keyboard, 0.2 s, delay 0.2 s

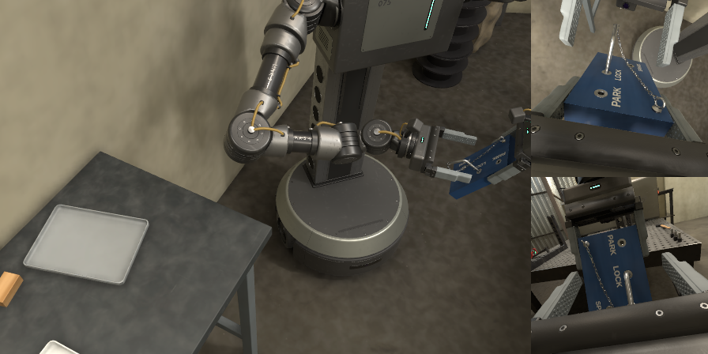R 454 852 756, 94 -2 -34, -34 1 -94, 109. L 516 851 748, -42 89 17, 35 -1 94, 100. Camera 1047, 0 77 64, 100 0 0

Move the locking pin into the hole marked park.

R> d1 s1 x65 L> x10
